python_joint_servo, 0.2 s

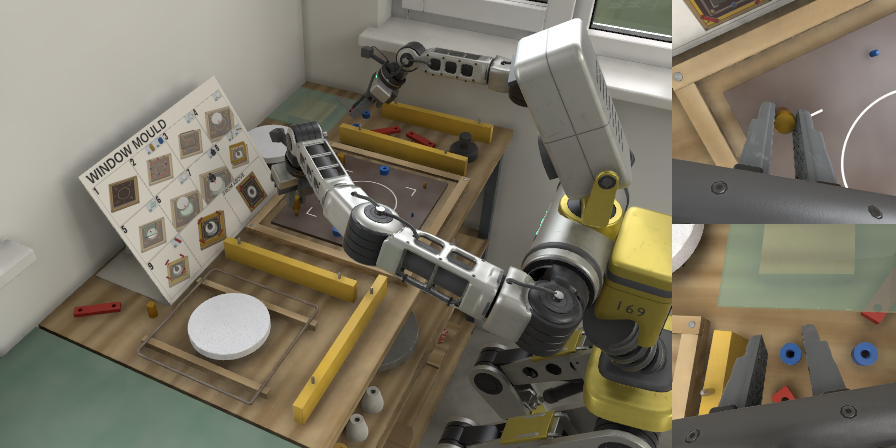R joints 99 48 -101 52 -72 51 -16, 678 -402 842, 62 17 -77, 26 -96 0, 31. L joints 102 3 -99 46 -78 72 6, 626 -2 847, 27 -21 -94, -60 -80 0, 17. Torso joints 219. Base. Camera -17 1005 1773, 37 -67 -64, -89 -46 -2
right.servo_j([1.720, 0.844, -1.763, 0.902, -1.263, 0.891, -0.281])
right.gripper.move(0.031)
left.servo_j([1.772, 0.058, -1.733, 0.806, -1.355, 1.254, 0.099])
left.gripper.move(0.017)
torso.move(0.219)
base.move(0.000, 0.000, 0.000)

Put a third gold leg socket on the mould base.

right.servo_j([1.678, 0.848, -1.761, 0.910, -1.264, 0.851, -0.287])
left.servo_j([1.766, 0.049, -1.734, 0.791, -1.355, 1.259, 0.083])
left.gripper.move(0.000)
